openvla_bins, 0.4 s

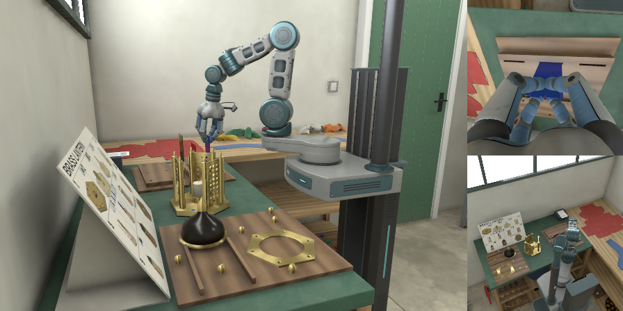R -107 -68 1351, -16 93 33, -41 24 -88, 2, tips 0 -11 156, 11 0 156, 0 10 157, -11 0 156. Base. Camera 394, -1 -97 -24

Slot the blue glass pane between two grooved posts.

127 85 111 129 125 126 0 128 128 128 128 128 128 128 128 128 128 128 129 128 128 128
